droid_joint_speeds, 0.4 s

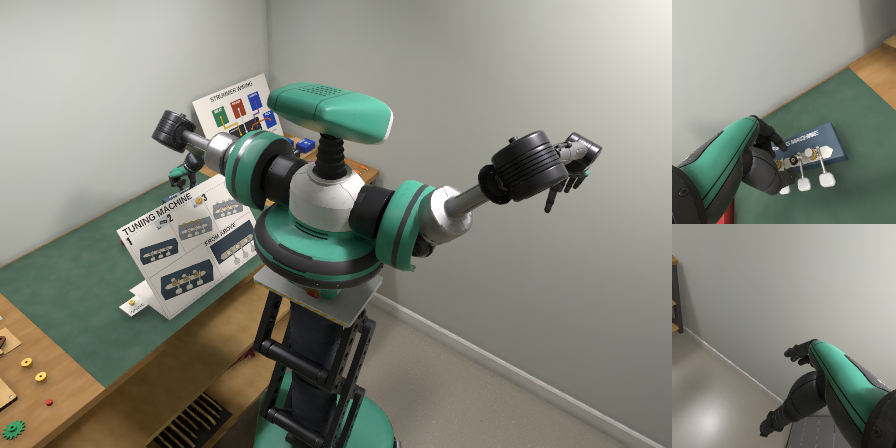R joints 15 147 -28 112 -28 35 163, 391 -450 418, 0 0 -100, 100 0 0, 96, tips 15 -12 123, 21 106 124, 4 106 125, -13 107 122, -28 104 102. L joints 4 95 -50 74 59 -47 107, 243 760 61, -2 2 -100, 10 -99 -2, 15, tips 15 -26 124, 15 -69 125, 6 -44 74, -10 -40 66, -21 -39 59. Torso joints 402. Base. Camera -763 -431 1092, 69 37 -62, 50 -86 5

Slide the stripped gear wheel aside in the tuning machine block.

[0.01, 0.00, 0.00, 0.00, 0.00, 0.01, 0.00, 0.00, 0.000, 0.000, 0.000, 0.000, 0.000, 0.000, 0.000, 0.000, 0.000, 0.000, 0.000, 0.000, 0.000, 0.000, 0.000, 0.08, 0.16, -0.37, 0.14, -0.34, 0.60, -0.03, 0.84, 0.000, 0.000, 0.000, 0.000, 0.000, 0.000, 0.000, 0.000, 0.000, 0.000, 0.000, 0.000, 0.000, 0.000, 0.000, -0.002, 0.000, 0.000, 0.000]
